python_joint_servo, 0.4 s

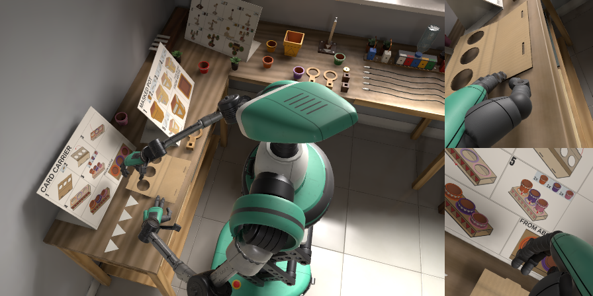R joints 46 24 -65 74 20 -48 63, 590 -63 841, 9 19 -98, 100 -4 8, 48, tips 15 15 124, 24 78 126, 6 78 126, -10 41 66, -21 39 60. L joints 28 30 -52 76 73 -45 -56, 437 76 744, 3 -4 -100, -30 95 -4, 46, tips 52 -87 76, 28 -142 99, 6 -155 100, -10 -38 59, -21 -38 55. Torso joints 353. Base. Camera 45 567 2153, 13 -54 -83, -97 -23 0
right.servo_j([0.809, 0.421, -1.136, 1.293, 0.351, -0.833, 1.099])
right.gripper.move(0.048)
right.move_thumb(0.015, 0.015, 0.124)
right.move_index(0.024, 0.078, 0.126)
right.move_middle(0.006, 0.078, 0.126)
right.move_ring(-0.010, 0.041, 0.066)
right.move_little(-0.021, 0.039, 0.060)
left.servo_j([0.481, 0.522, -0.912, 1.325, 1.266, -0.794, -0.975])
left.gripper.move(0.046)
left.move_thumb(0.052, -0.087, 0.076)
left.move_index(0.028, -0.142, 0.099)
left.move_middle(0.006, -0.155, 0.100)
left.move_ring(-0.010, -0.038, 0.059)
left.move_little(-0.021, -0.038, 0.055)
torso.move(0.353)
base.move(0.000, 0.000, 0.000)

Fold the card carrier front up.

right.servo_j([0.807, 0.366, -1.139, 1.171, 0.335, -0.765, 1.092])
right.move_middle(0.006, 0.077, 0.126)
left.servo_j([0.511, 0.496, -0.953, 1.282, 1.183, -0.828, -0.897])
left.gripper.move(0.032)
left.move_index(0.023, -0.136, 0.104)
left.move_middle(-0.001, -0.141, 0.114)
left.move_little(-0.020, -0.037, 0.054)
